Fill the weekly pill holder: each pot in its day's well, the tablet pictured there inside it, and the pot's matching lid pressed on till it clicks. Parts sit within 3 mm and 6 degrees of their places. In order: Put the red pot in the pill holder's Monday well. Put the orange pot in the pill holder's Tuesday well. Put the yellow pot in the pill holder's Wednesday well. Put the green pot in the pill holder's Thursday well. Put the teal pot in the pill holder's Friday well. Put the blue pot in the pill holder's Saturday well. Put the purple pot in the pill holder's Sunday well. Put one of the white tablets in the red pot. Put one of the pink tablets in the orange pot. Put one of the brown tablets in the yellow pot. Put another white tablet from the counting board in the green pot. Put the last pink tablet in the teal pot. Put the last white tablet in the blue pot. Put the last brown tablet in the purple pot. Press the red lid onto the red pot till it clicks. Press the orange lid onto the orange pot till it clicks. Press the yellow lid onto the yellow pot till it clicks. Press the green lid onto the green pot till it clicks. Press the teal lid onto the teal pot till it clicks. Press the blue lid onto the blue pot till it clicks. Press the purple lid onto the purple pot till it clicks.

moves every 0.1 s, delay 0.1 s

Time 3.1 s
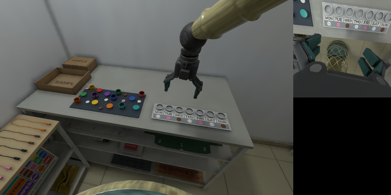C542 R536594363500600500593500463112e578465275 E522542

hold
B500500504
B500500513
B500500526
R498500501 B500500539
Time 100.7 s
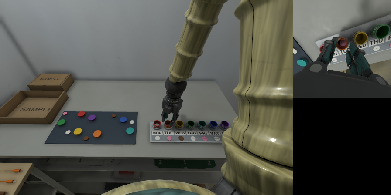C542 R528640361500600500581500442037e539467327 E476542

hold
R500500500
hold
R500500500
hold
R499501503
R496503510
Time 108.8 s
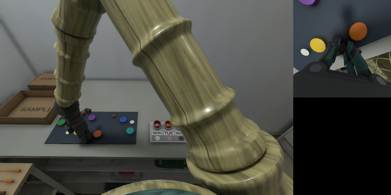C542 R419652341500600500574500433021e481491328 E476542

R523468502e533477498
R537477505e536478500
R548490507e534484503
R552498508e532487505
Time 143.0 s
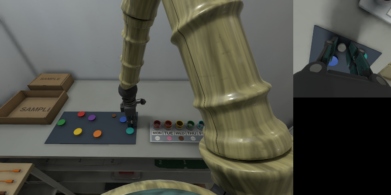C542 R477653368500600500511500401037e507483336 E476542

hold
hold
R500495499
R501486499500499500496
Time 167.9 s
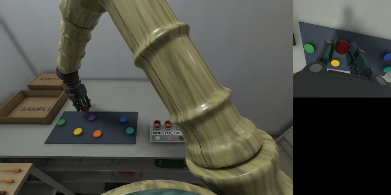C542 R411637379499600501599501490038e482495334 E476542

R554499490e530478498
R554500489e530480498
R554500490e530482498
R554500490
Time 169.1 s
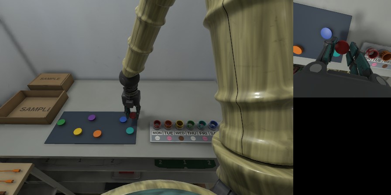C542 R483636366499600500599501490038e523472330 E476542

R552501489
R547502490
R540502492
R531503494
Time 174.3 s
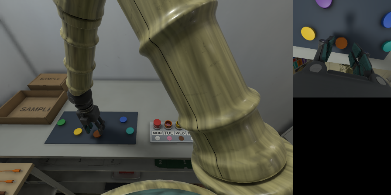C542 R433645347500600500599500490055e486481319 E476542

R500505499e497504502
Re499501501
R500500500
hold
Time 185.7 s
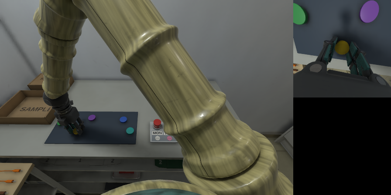C542 R406648350500600500599500490039e474493324 E476542

R538473502
R549486503
R553495504e535483507
R554499504
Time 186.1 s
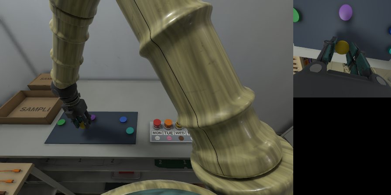C542 R421637352499600500599501490039e488482322 E476542

R554501504
R554500503
R554500503
R554500504e534490505
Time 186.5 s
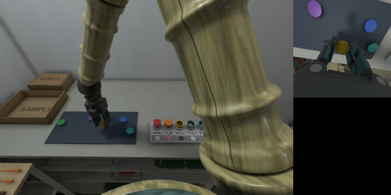C542 R445636353499600500599501490039e502476325 E476542

R554500504e535491506
R554500503e533491503
R554500503e532491501
R554500503e532493501
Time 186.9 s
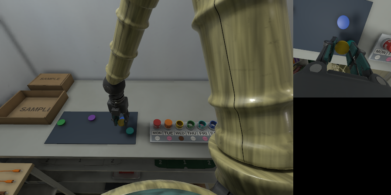C542 R469636355499600500599501490039e517471327 E476542

R554500504e533493500
R554500504e534494500
R554500504e534495499
R554499504e535496498
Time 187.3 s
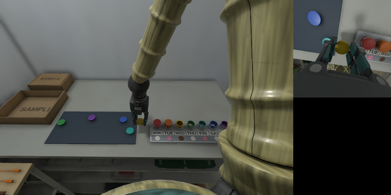C542 R493637357499600500599501490039e533469328 E476542

R554500503500500499500e536497497
R554500504e536497496
R554500504e536498496
R552500505500500499500e536499495
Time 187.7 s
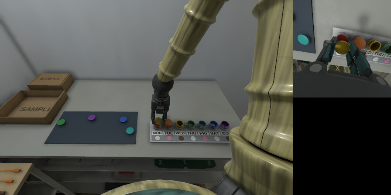C542 R517637359499600500599501490039e551467327 E476542

R547502504
R541502504
R531503503
R522504502
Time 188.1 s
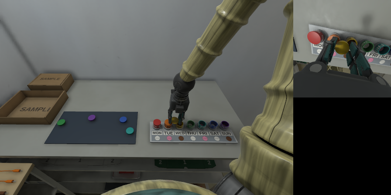C542 R537637360499600500599501490039e567468325 E476542

R512507502
R504509502
R500506501
hold
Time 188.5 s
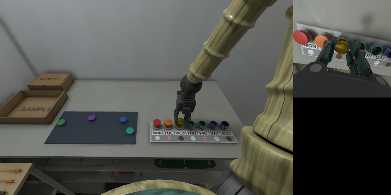C542 R544640361500600500599500490039e568469327 E476542

hold
hold
hold
R499501501
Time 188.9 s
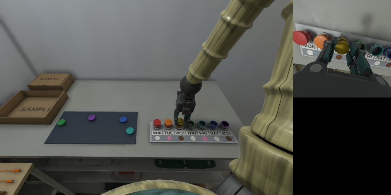C542 R544641361500600500599500490039e567469328 E476542

R499503501
R500506500
R500507500
R500508500
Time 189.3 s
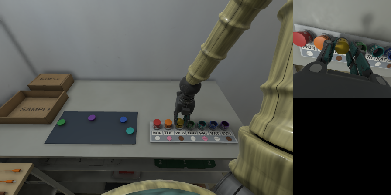C542 R544642362500600500599500490039e566470329 E476542

R500508499
R500509499
R500512500
R500512500
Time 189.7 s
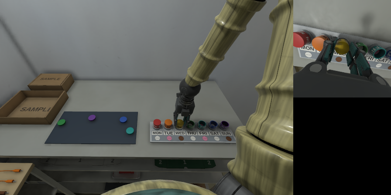C542 R544644362500600501599500490039e564471332 E476542

hold
hold
R500506500
R500501500
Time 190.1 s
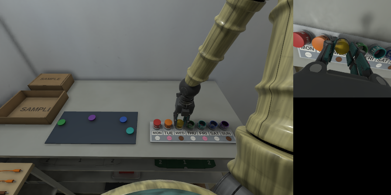C542 R544644362500600500600500490039e564472332 E476542

R500500500
R500500499500500500510
R499500500500500500507
R499500500
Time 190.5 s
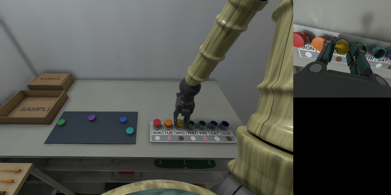C542 R544644361500600500599500490045e565471331 E476542

hold
R500498499
R499490500e511495491
R496482500e515491483
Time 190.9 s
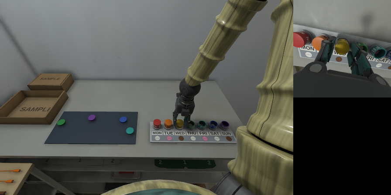C542 R544644361500600500599500490046e565471331 E476542

R485482500e504491486
R471487500e489494493
R457493502e473497502
R450498502e464500507
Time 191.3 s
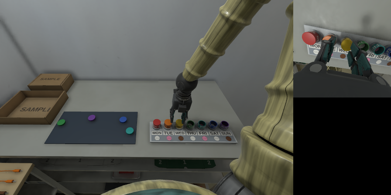C542 R537637362500600500599500490046e566468326 E476542

R447500502e462502509
R446500502e464503508
R446500501e465504507
R446500502500500501508e466505505
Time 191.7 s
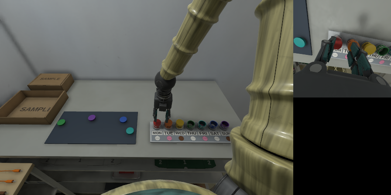C542 R515636362501600500599499490046e549468328 E476542

R446500502e467506505
R446500502e468506505
R446500502e468507504
R446500502e469508503
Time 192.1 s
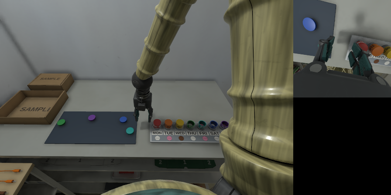C542 R491636362500600500599500490054e533470330 E476542

R446499502e469509503
R446499502e469509503
R446500502e469510503
R446500503e470512502
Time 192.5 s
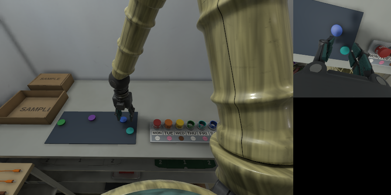C542 R467636363500600500599500490054e518474330 E476542

R446500502e470512501
R446500502e470513500
R446500502501500501500e470514500
R447500502e470515500
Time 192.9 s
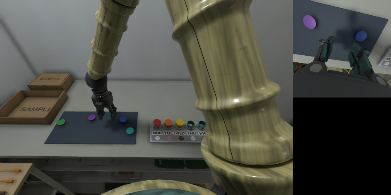C542 R444636363500600499599500490054e504479330 E476542

R447500502e470515500
R446500502e470517500
R447500502e471518499
R447500501e471519498
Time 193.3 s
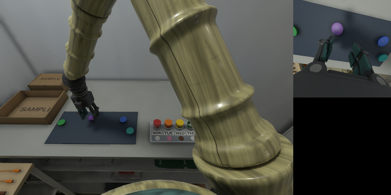C542 R420636364500600500599500490054e490486330 E476542

R447499502e470520498
R447500502e470522498
R448500501e473524500
R452501501e480527508
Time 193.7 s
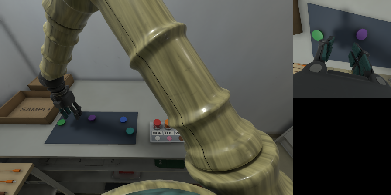C542 R397636365500600500599500490054e477495329 E476542

R460504501e486527513
R469509502e490527516
R480517501e491524513
R489523501e490520508
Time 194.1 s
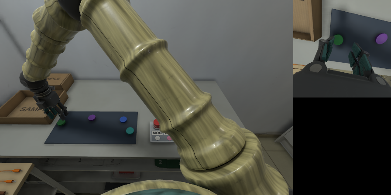C542 R379638365500600500599500490054e470507334 E476542

R496520500e494515507
R499513500e499510507
R501506500e501505505
R501502500
